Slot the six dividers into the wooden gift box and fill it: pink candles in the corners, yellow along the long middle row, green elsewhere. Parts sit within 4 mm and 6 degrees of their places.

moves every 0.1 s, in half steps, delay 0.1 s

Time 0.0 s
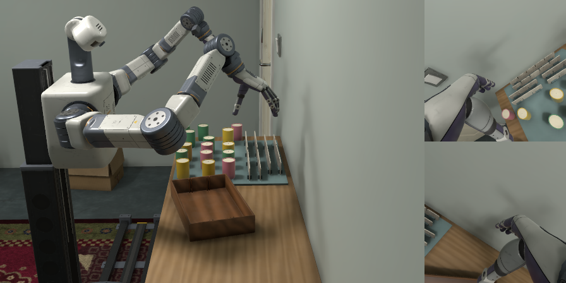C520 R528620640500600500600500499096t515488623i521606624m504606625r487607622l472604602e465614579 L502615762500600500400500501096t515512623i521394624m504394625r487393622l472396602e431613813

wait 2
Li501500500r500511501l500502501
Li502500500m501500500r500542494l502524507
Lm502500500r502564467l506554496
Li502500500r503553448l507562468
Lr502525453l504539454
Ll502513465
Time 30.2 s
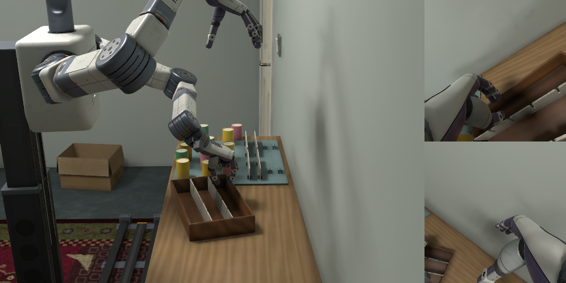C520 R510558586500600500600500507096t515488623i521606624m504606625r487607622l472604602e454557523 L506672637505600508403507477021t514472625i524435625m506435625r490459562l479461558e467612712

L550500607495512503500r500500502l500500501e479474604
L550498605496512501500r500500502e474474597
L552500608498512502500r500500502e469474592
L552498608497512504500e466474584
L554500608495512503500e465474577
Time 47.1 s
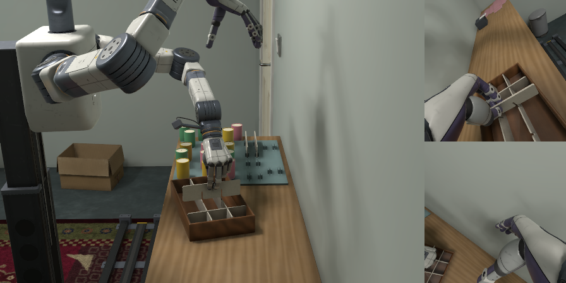C520 R510558586500600500600500507096t515488623i521606624m504606625r487607622l472604602e454557523 L495668615497600497472502596000t515462624i524449626m506448625r490458556l478459551e470599716

L500506500
L500512502498500500500
L500516502
L500518502
L500516500
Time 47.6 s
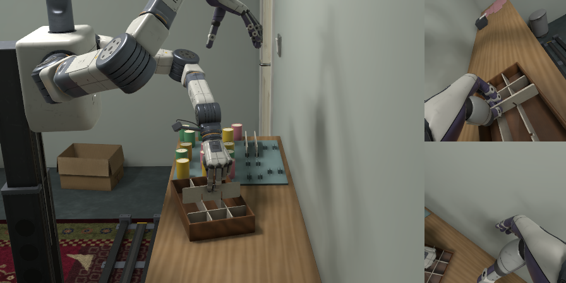C520 R510558586500600500600500507096t515488623i521606624m504606625r487607622l472604602e454557523 L495671615497600496472503596000t515462624i524449626m506448625r490458556l478459551e470601716

L500516500
hold
L500506500
hold
hold
L500508500
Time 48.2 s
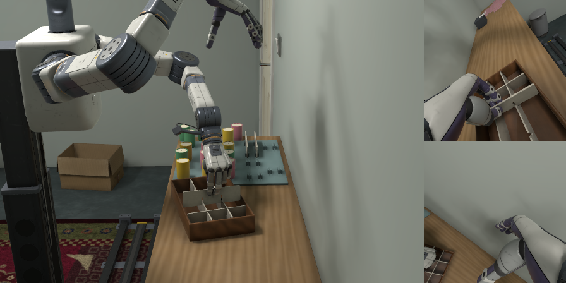C520 R510558586500600500600500507096t515488623i521606624m504606625r487607622l472604602e454557523 L495673615497600496472503596000t515462624i524449626m506448625r490458556l478459551e469602716

L500516500
L500528500
L500532500
L500534500
L500530500500500498500e499510492
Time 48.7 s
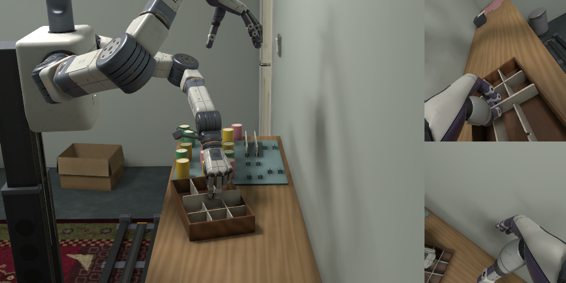C520 R510558586500600500600500507096t515488623i521606624m504606625r487607622l472604602e454557523 L495678615497600496472503596000t515462624i524449626m506448625r490458556l478459551e468606715

L500526500
L500522500
L500514500
hold
hold
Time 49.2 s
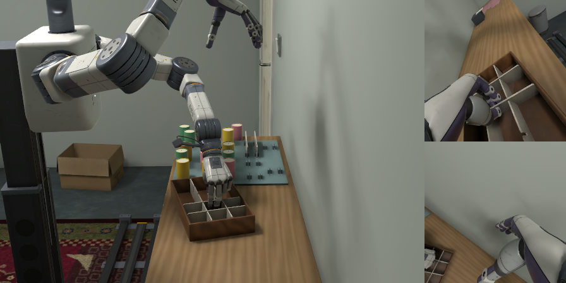C520 R510558586500600500600500507096t515488623i521606624m504606625r487607622l472604602e454557524 L495683615498600496472503596000t515462624i524449626m506448625r490458556l478459551e468607714

Lt501490497i499505498m500504498r500499500
Lt500497499i500502499m500501499
Lt500501500i500499500m500499500r500501500
L500500500t500503500i500497500m500497500r500501500
L500486500t500505500i500495500m500495500
L502466502500498500500t500511500i501485500m500488500r500501504l500501504
L506436515500494500500t500508500i499488500m500490500l500501503
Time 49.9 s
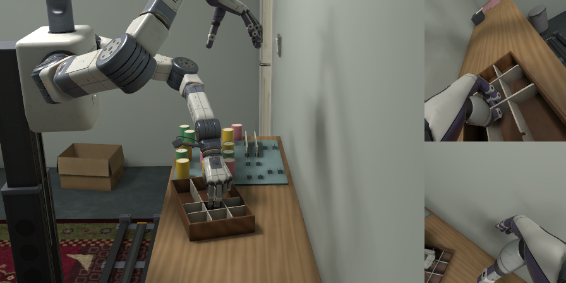C520 R510558586500600500600500507096t515488623i521606624m504606625r487607622l472604602e454557524 L495682615498600497472503596006t515466624i524445625m506444625r490458556l478459551e468606715

L511422534500490500500t500504500i499492500r500501507l501502506
L520436568500482500500i499499500l501500503
L527464596500476500500t500499500r500500504l500500503e479468582
L532488615502470502500l500500502
L536496617502468502500r500500502
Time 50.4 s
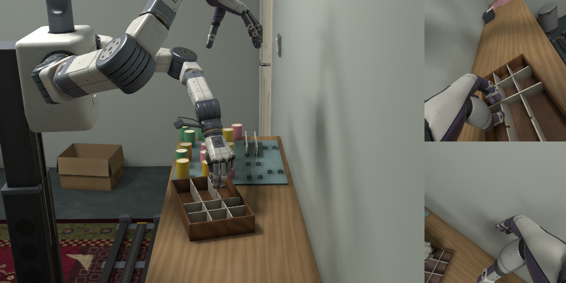C520 R510558586500600500600500507096t515488623i521606624m504606625r487607622l472604602e454557523 L499669628499600496459503591022t515472624i524435626m506435625r490460564l478460557e465598730

L536500619502468502500
L534502617502470500500l501500501
L536500617502470500500r500500501e454488572
L536502617502468500500e455488564
L536500617502468500500l500500501e456486558
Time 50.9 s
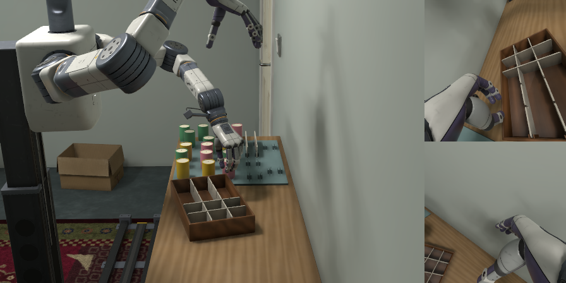C520 R510558586500600500600500507096t515488623i521606624m504606625r487607622l472604602e454557523 L507669656499600497438501578021t515472624i524435625m506435625r490460566l479460559e455596748

L534502617502468500500e452488557
L536500619502468498500e453488551
L536500617500468500500e454492545
L536500617500468500500e457492540
L536500617502468500500e462490534
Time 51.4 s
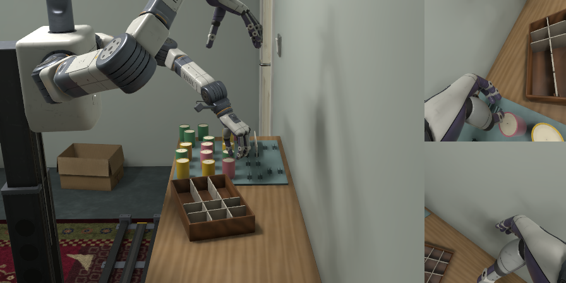C520 R510558586500600500600500507096t515488623i521606624m504606625r487607622l472604602e454557523 L515669684499600497419501559021t515472624i524435625m506435625r490460566l479461560e444594760

L534502617502470500500e465488531
L536500617502470500500
L536500619502468500500
L536500619502468500500
L534502617502468500500
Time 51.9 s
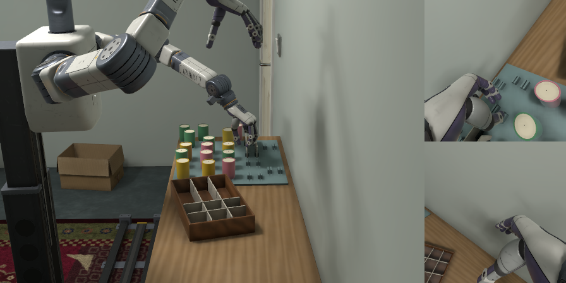C520 R510558586500600500600500507096t515488623i521606624m504606625r487607622l472604602e454557524 L524669711500600498407500537021t515472624i524435625m506435625r490460566l479461560e437592766

L536502617502468498500
L536504617502468498500e491496507
L533512611502470500500e496500501
L532522604502472500500e507504495
L530534594502474500500
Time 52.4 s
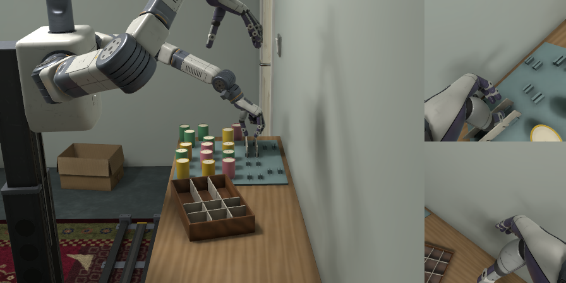C520 R510558586500600500600500507096t515488623i521606624m504606625r487607622l472604602e454557523 L532670738500600499401500513021t515472624i524435625m506435625r490460566l479461560e435592767

L521536570502482498500
L513532545500488500500
L507520521
hold
hold
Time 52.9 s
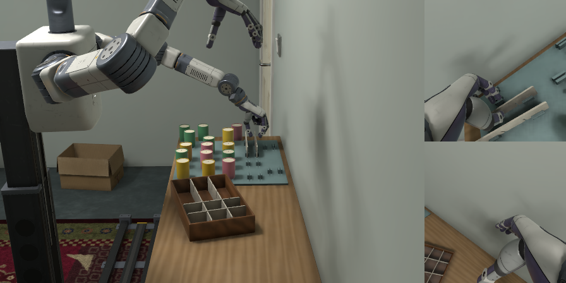C520 R510558586500600500600500507096t515488623i521606624m504606625r487607622l472604602e454557524 L535677751500600499400500501021t515471624i524435625m506435625r490460566l479461560e437595765

hold
L500510502t500496500i500505500m500504500
L500522502502498498500
L500530502t500496500i500506500m500504500
L500528500t500496500i500506500m500504500
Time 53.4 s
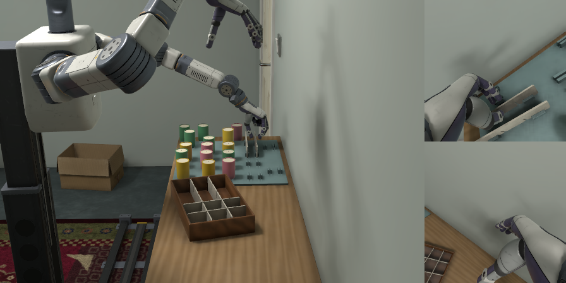C520 R510558586500600500600500507096t515488623i521606624m504606625r487607622l472604602e454557524 L535680751500600500400500500014t515468624i524440626m506439625r490460566l479461560e437597764

L500520500t500496500i500506500m500504500
Li500506499m500504500
Lt500496500i500506499m500504500
Lt500496500i500504500m500504500
Lt500496500i499500500m500505500
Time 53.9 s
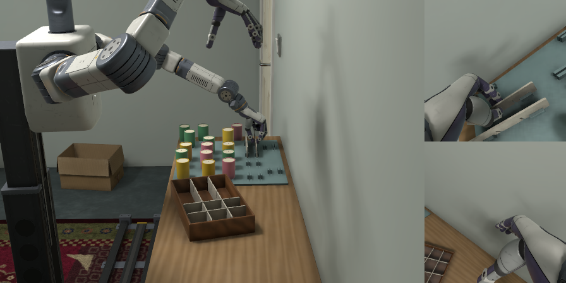C520 R510558586500600500600500507096t515488623i521606624m504606625r487607622l472604602e454557524 L535683751500600500400500500003t515463624i524447626m506444625r490460566l479461560e438598763

L500498500t500501500m500505500
L500492500t500496498i499504498m500501499r500500499
L500482500t501491497i499507498m500502498r500500497l500500498
L500466500t501486495i499508497m499504496l501500497
L498452500i498507498r500500497
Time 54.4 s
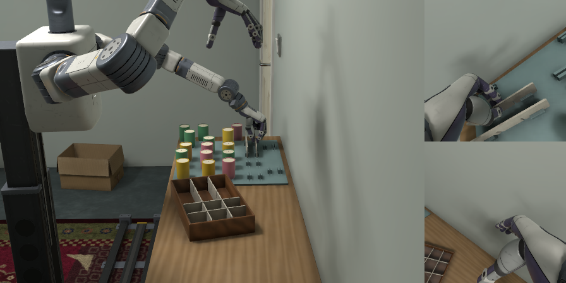C520 R510558586500600500600500507096t515488623i521606624m504606625r487607622l472604602e454557524 L536681751500600500400500500000t515462624i524448626m506447625r490460565l478460559e437597764

L498444500t501488496r500500497l501499497
L498448500r500500497e490472513
L500466500r500500497l500500498
L500484500m500505498r500500497l500500498
hold
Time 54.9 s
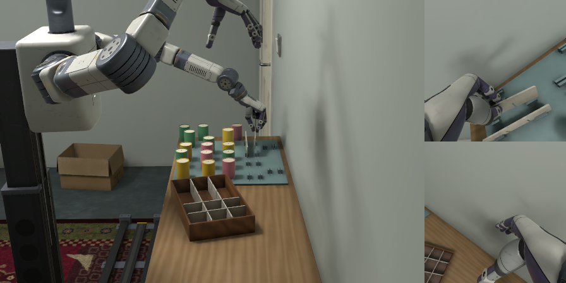C520 R510558586500600500600500507096t515488623i521606624m504606625r487607622l472604602e454557524 L535670751500600501400500500000t515461624i523448626m506446624r490460560l479460555e435592767

Li499507497r500499497l500499498
hold
L500492498
L500476498500502500500r500499499l500499498
L495456481500506500500
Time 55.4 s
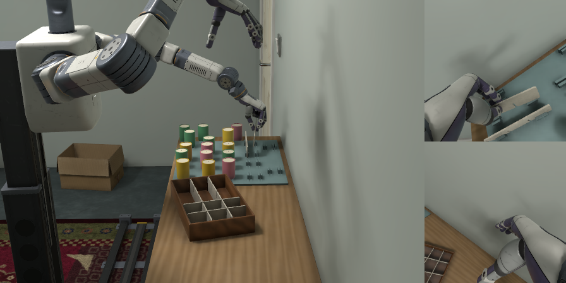C520 R510558586500600500600500507096t515488623i521606624m504606625r487607622l472604602e454557524 L535669751500600500400500500000t515461624i524449625m506446625r490459557l478459552e435592767

L481442452498514502500
L470446420496524501500t502489496r500499499
L462466399496530501500
L458488384496534501500e495492503
L457500380496536501500e500494500
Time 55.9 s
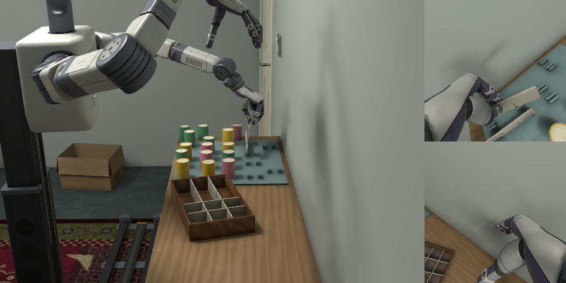C520 R510558586500600500600500507096t515488623i521606624m504606625r487607622l472604602e454557524 L530659736500600499401500516000t515461624i524449625m506446625r490458556l478458551e432588769

L455502377496536501500e509494495
L455502379496536501500
L455500379496536501500
L457500380494536501500
L455500377494536501500
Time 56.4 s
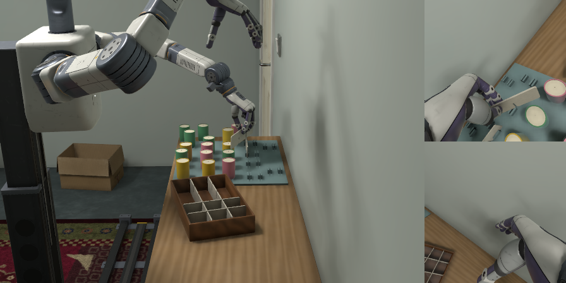C520 R510558586500600500600500507096t515488623i521606624m504606625r487607622l472604602e454557524 L519659707499600496410500544000t515461624i524449625m506446625r490458556l478458551e435588767

L457502380494536501500i498508497r499499500
L455500379496536501500e539504472
L457500380496536501500e544504467
L457498380496536501500e549504459
L457500380496536501500e550510455
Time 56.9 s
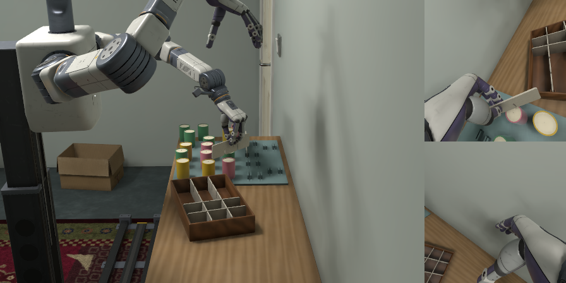C520 R510558586500600500600500507096t515488623i521606624m504606625r487607622l472604602e454557524 L509659679496600493427502568000t515461624i525449625m506446625r490457556l478458551e444590760

L457500380496534501500e550510451
L455500377496534501500e551514445
L457502380496534501500e553516438
L458508384496534501500e551516433
L459520388496534501500
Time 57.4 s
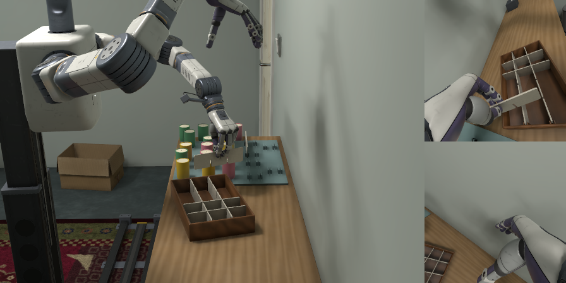C520 R510558586500600500600500507096t515488623i521606624m504606625r487607622l472604602e454557524 L498659651493599492448503586000t515461624i525449625m506446625r490457556l478458551e457593746

L462534397496532501500
L467542414496526501500t503489496i497508497
L479540440496516499500
L489530468498508500500
hold
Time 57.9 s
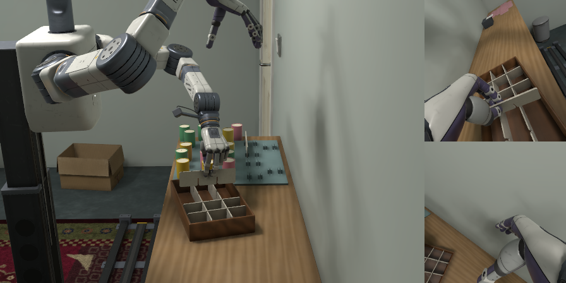C520 R510558586500600500600500507096t515488623i521606624m504606625r487607622l472604602e454557524 L491667631490599491467506594000t515461624i524449625m506446625r490457556l478458551e463601733

hold
L500500500
hold
hold
L500500500498498498500
L500502500
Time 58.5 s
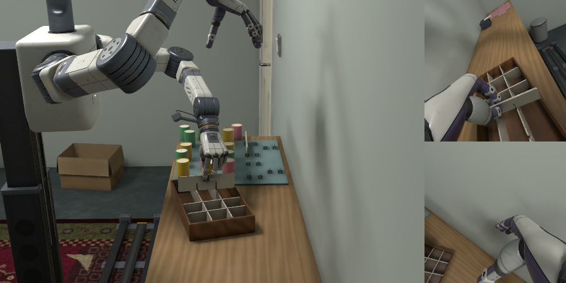C520 R510558586500600500600500507096t515488623i521606624m504606625r487607622l472604602e454557523 L491668630490599491468506594000t515461624i524449625m506447625r490457556l478458551e463601733

L500504500500496498500
L500504498500494498500
L500504498500492498500
hold
L502502500500496498500
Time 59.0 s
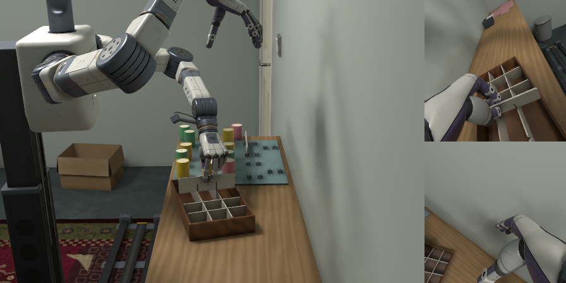C520 R510558586500600500600500507096t515488623i521606624m504606625r487607622l472604602e454557523 L491669629493599490464507593000t515461624i524449625m506447625r490457556l478458551e463602733

hold
hold
hold
L498502500
L498506500
L498512500
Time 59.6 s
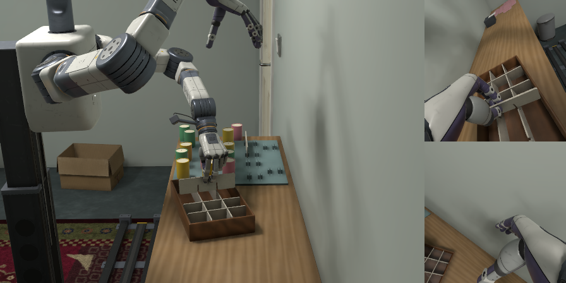C520 R510558586500600500600500507096t515488623i521606624m504606625r487607622l472604602e454557523 L491670629494599490463507592000t515461624i524449625m506447625r490457556l478458551e463602733

L500516500
L500516500
L502516500t503488496i497508496m500504498e503498496
Le503498496
hold
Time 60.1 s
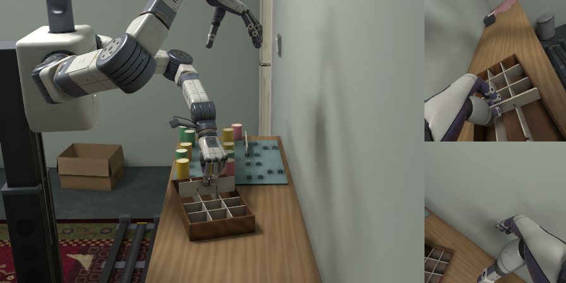C520 R510558586500600500600500507096t515488623i521606624m504606625r487607622l472604602e454557523 L491673630493599490463507592000t515461624i523449625m506446625r490457556l478458551e463603732

hold
hold
L498508500502500498500
L498518500
L498528500502502498500
L500532500
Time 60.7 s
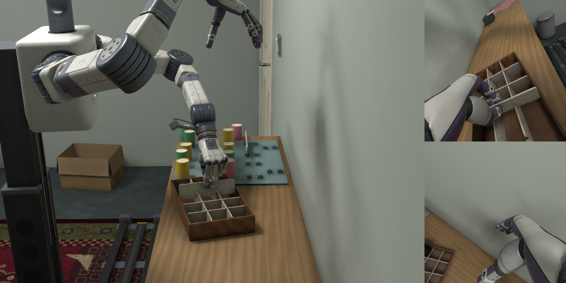C520 R510558586500600500600500507096t515488623i521606624m504606625r487607622l472604602e454557524 L491675629494599491463506593000t515461624i523449625m506446625r490457556l478458551e463605732

L500534500
L500534500
L500528500
L500522500
hold
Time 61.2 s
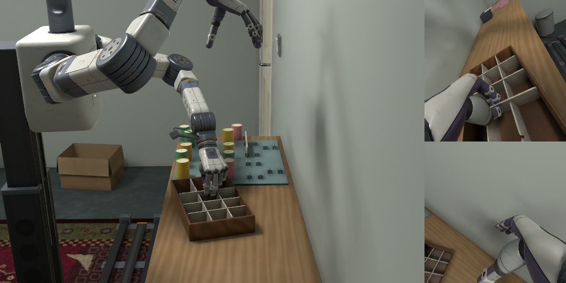C520 R510558586500600500600500507096t515488623i521606624m504606625r487607622l472604602e454557524 L491683630494599491463506593000t515461624i523449625m506446625r490457556l478458551e462609730

L500504500
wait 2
Lt502494498i500504498m500502499
Lt501500500i500500501m500501500
Lt500502500i500498500m500498500
L500500500t500504500i500496500m500496500
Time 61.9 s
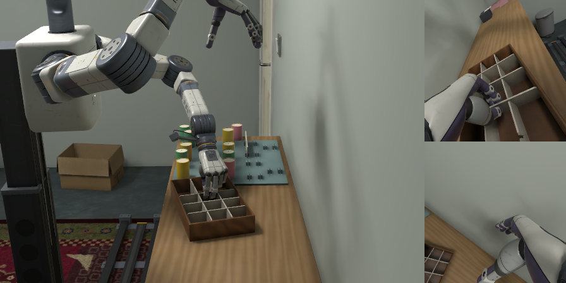C520 R510558586500600500600500507096t515488623i521606624m504606625r487607622l472604602e454557524 L491683629495599491463506593000t515462624i523448626m506446625r490457556l478458551e462609730

L500486500t500510500i499492498m500490500r500501502l500501501
L502464502500498500500t500510500i500486499m500490500r500500504l501503503
L507434519500494500500t500505501i501489500m500493501r500501504l500501504
L511418542500488500500r501503504l501501503e492448547
L522434576502480500500r500503504l501501506
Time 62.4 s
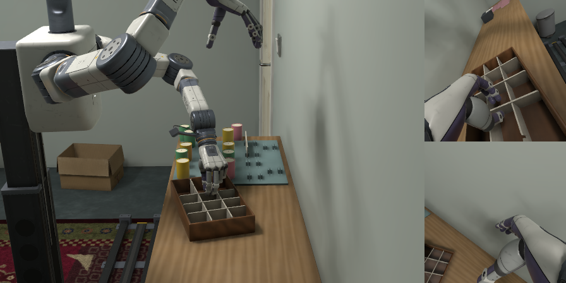C520 R510558586500600500600500507096t515488623i521606624m504606625r487607622l472604602e454557523 L491676631495599491461506592022t515472624i523435625m506435625r490458560l478460554e462604735

L530462604502472500500r500501504
L535490621504466501500r500499504
L537498625504464501500r500500502
L535502623504466501500r500500502
L535502623504466501500e443482566
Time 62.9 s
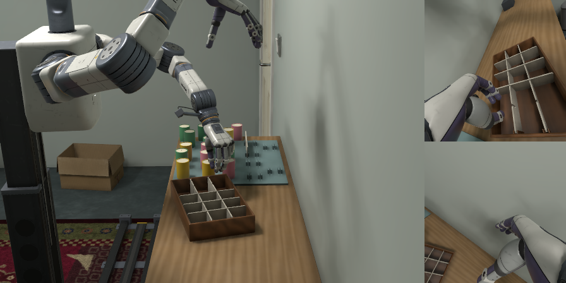C520 R510558586500600500600500507096t515488623i521606624m504606625r487607622l472604602e454557523 L499669656497600492440504580021t515471625i524435625m506435626r490460565l479461559e450599753

L535502623504466501500e444480560
L537500623504464501500e447482550
L537500625504464501500e448486544
L539500626504464499500e449486540
L535500623504466499500e454486535
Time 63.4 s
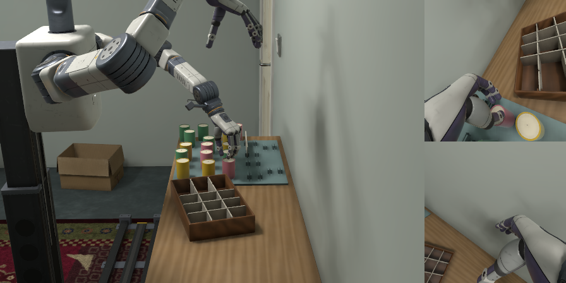C520 R510558586500600500600500507096t515488623i521606624m504606625r487607622l472604602e454557523 L507669686498600494420502560021t515471625i524435625m506435626r490460566l479461559e438595764

L537500623504466501500e459486530
L537500623504466501500e464488525
L537500623502466500500e469490519
L537500623504466501500
L535502625504464501500
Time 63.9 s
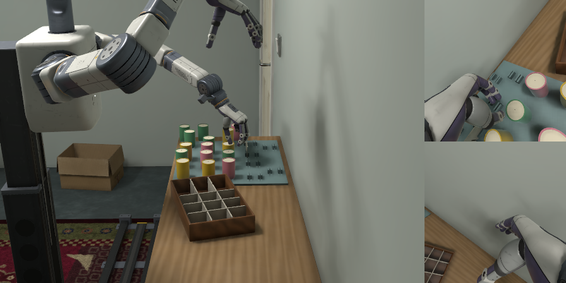C520 R510558586500600500600500507096t515488623i521606624m504606625r487607622l472604602e454557523 L516669714499600496407501536021t515471625i524435625m506435626r490460566l479461559e429592770

L535504623504464499500
L536510619504466499500
L535522611504470501500
L530534602504472501500e511508494
L522538576502478500500
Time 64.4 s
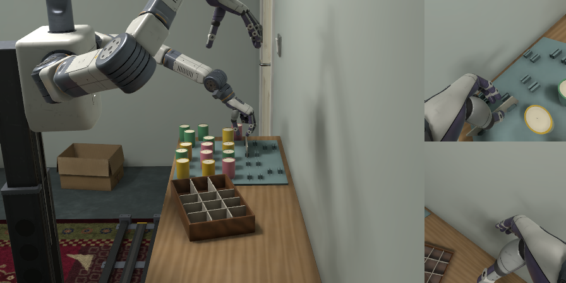C520 R510558586500600500600500507096t515488623i521606624m504606625r487607622l472604602e454557523 L524672742500600499401500510021t515471625i524435625m506435626r490460566l479461559e428593771

L516532551502486498500
L508520524
L502508511502496498500
L500502500
hold
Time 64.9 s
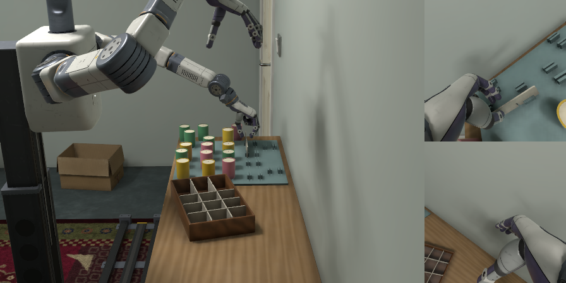C520 R510558586500600500600500507096t515488623i521606624m504606625r487607622l472604602e454557524 L526677751500600500400500501021t515471625i524435625m506435626r490460566l479461559e429595770

hold
L498512500t500494500i500505500m500506500
L498522500
L498530500t500494500i500506500m500506500
L500528498t500494500i500506500m500506500
